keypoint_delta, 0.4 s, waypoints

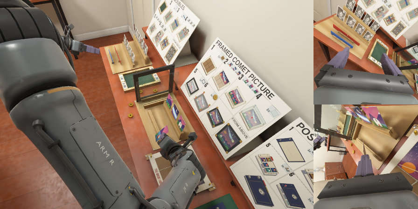R 25 718 396, -28 57 78, 69 68 -25, 0. L -355 635 900, 76 53 37, 60 -34 -73, 94. Base. Camera 807, 0 78 62, 100 1 0

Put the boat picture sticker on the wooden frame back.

R521493437500529478488531466 L500500500500500501500500501 B500500500
